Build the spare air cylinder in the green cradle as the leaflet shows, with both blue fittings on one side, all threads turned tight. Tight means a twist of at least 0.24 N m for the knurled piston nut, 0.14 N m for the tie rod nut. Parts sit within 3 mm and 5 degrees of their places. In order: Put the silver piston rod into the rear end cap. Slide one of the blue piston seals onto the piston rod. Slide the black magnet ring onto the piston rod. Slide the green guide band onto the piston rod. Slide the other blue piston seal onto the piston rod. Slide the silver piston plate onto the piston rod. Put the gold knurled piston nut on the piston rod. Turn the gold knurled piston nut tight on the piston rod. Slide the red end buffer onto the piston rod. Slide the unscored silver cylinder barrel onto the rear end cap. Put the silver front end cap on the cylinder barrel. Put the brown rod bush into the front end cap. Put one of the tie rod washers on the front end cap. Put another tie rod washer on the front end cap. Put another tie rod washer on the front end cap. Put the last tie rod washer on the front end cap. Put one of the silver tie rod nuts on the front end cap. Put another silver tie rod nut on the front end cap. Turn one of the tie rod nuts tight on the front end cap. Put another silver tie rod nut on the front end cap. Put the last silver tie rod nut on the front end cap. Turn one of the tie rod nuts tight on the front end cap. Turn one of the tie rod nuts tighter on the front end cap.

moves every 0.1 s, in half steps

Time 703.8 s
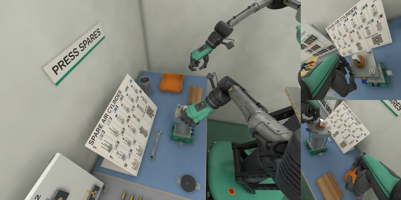C549 R551626411500600500401500484008t518531607i518563608m507544574r490540566l479539559e649559452 L532640335500600500599500516008t518470607i518436608m506456574r490460566l478461559e552558260

L500498500
Lt500497500i500503500
Lt500495500i500505500
hold
Lt500502500i501505500
Li501505500
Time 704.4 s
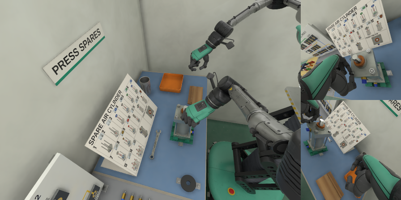C549 R551626411500600500401500484008t518531607i518563608m507544574r490540566l479539559e649559452 L532640335500600500599500515004t517468607i518441608m507456574r490460566l478461559e552558260

Lt501493496i502508496m500500498r500499499
Lt502482490i503515489m500500497r500500497l501499498
Lt503476485i504520484m500500497
Lm500500497r500500497l501499497
L501498502500506500500t503476485i505522483m500500497r500500497
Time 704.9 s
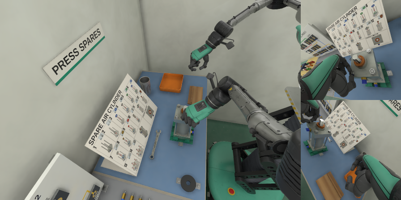C549 R551626411500600500401500484008t518531607i518563608m507544574r490540566l479539559e649559452 L532640335500600500599500515001t517466606i519442608m507456570r490460562l479460556e552558260

L499500503500512500500m500500497r500500497l500500498e502490499
L499500503500514500500m500500497r500500497l500500498
L500500504500514500500
Lt503476484m500500497r500499497l500499498
hold
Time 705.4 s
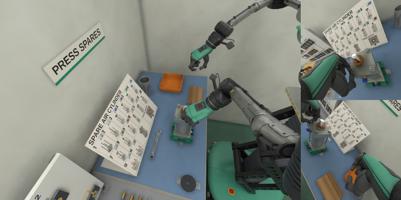C549 R551626410500600500401500484008t518531607i518563608m507544574r490540566l479539559e649559452 L532640335499600500600501506001t518466607i518442609m507456566r491459558l479459553e553556259

Li506523482m500500497l500499498
Lr499499498l500499498
hold
Lm500499499r499499499
L500500504499502498500t502481489i504519487
Lt500493497i501507497
Lt500501500i500499500m500501501
